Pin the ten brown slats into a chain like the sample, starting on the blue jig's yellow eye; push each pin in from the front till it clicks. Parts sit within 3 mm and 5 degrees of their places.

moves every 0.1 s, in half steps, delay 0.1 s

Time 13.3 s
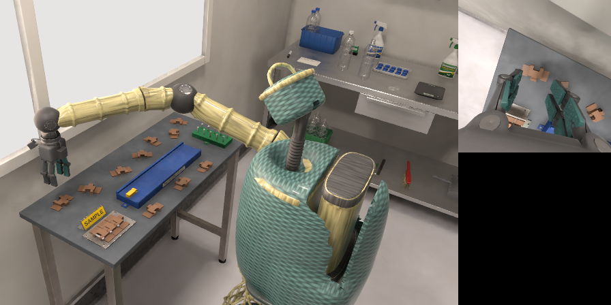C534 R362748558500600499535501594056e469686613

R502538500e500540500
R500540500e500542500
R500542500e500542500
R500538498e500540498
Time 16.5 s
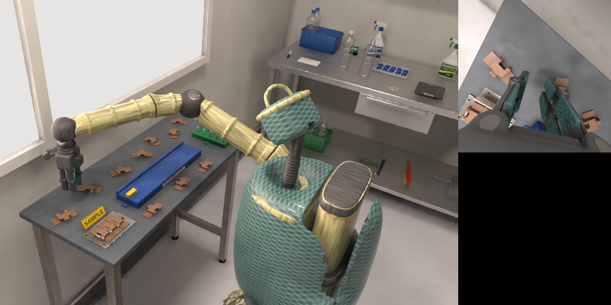C534 R373757561499600500515500599032e476696624

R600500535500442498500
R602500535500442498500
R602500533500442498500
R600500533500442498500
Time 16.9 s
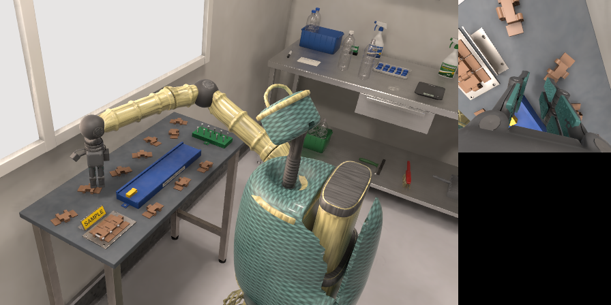C534 R397756569499600500468499595032e489694644

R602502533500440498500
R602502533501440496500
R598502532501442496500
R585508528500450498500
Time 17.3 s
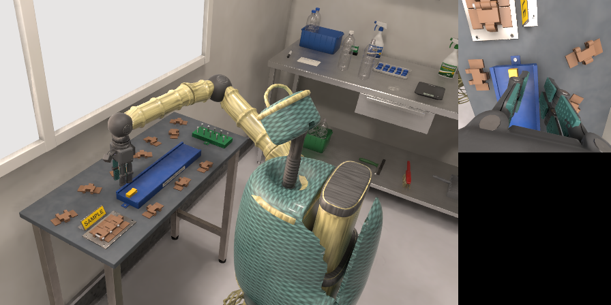C534 R420756576499600500430499571032e502694660

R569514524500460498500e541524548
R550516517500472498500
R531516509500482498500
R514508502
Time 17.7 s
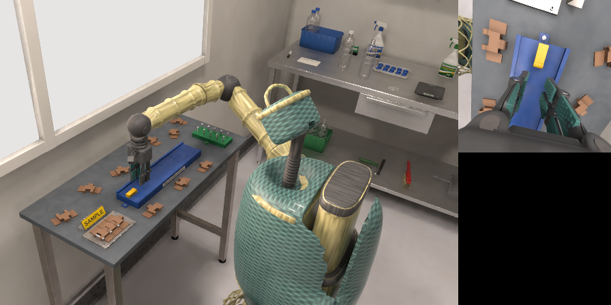C534 R433759581499600500413499550032e512698671

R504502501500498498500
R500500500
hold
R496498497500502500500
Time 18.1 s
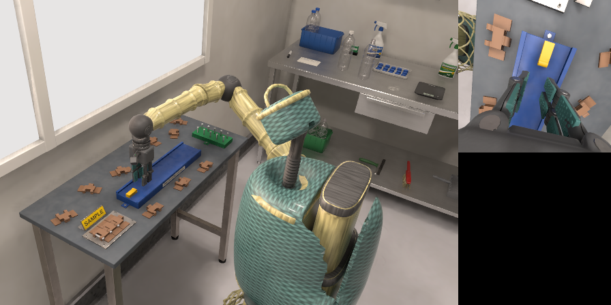C534 R434760581500600500412499548032e513699672

R475490490500514500500
R450482483500528500524
R425486473500542500500
R408494468500554500500
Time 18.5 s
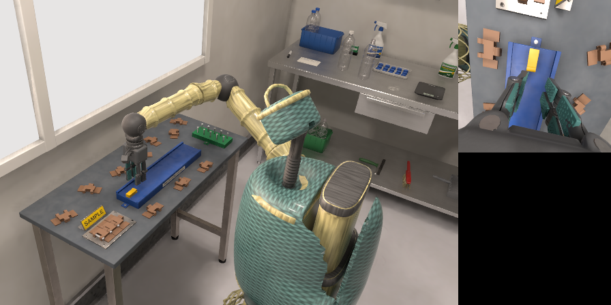C534 R427757579500600500420500561043e509697668

R400500465500558500500
R398500465500558502500
R396498465500560502500e438498424
R396498465500560502500e439502420
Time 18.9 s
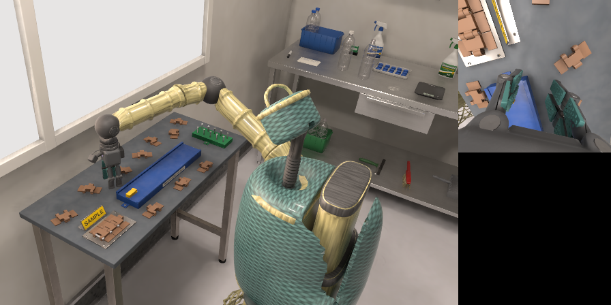C534 R405757572501600500454500589056e496694653

R398502465502558502500e441502417
R400500465502558502500
R398498465500560502500
R400502467499558504500
